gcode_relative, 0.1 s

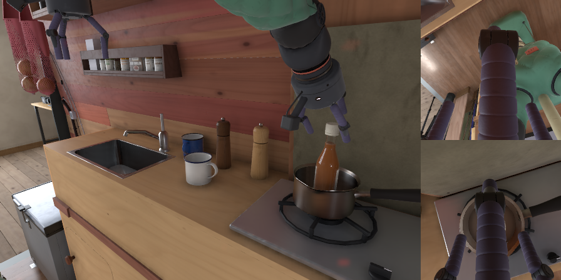R 692 -411 1204, 60 -16 -79, 16 -94 31, 77. L 413 75 1350, 0 0 -100, 0 -100 0, 102. Camera 138 -531 1346, 74 60 -31, 63 -78 -2

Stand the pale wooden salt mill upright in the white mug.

T1 G91 G1 X-4.4 Y12.4 Z7.1 A1.1 B0.0 C-0.5 S77.2
T2 G91 G1 X-0.6 Y0.1 Z0.2
